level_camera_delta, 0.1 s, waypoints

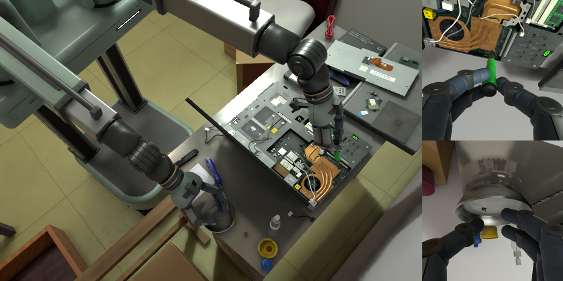R -60 792 220, 61 71 -36, 50 1 87, 20, tips 0 -19 146, 12 18 147, -12 18 147. L 239 696 364, 38 87 -32, 59 3 81, 6, tips 0 11 145, 12 -11 146, -12 -13 146. Camera 828, -8 87 48, 100 10 0

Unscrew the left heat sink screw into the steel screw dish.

R500500500t500500500i500500500m500500500 L507498497524593483494t500485493i500512495m500514495
